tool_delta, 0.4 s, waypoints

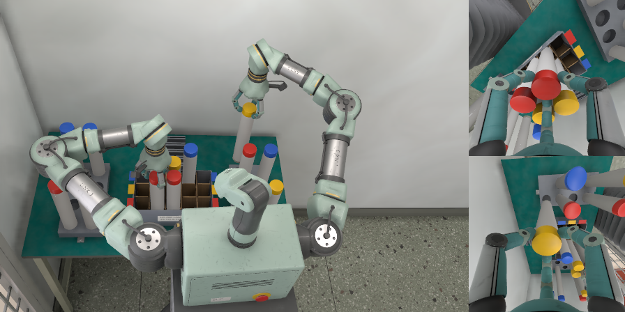R 185 1100 1009, 0 100 0, -48 0 -88, 41, tips 0 -29 146, 25 14 146, -25 14 146. L -104 1228 799, 0 100 0, -99 0 10, 43, tips 0 28 146, 26 -15 146, -26 -15 147. Base. Camera 2264, 10 80 59, 99 -12 0

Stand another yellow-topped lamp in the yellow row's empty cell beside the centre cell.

R463584490500500535485t500520492i474486486m526485486 L499502480500500501508t500504500i503498500m497498500 B500500500
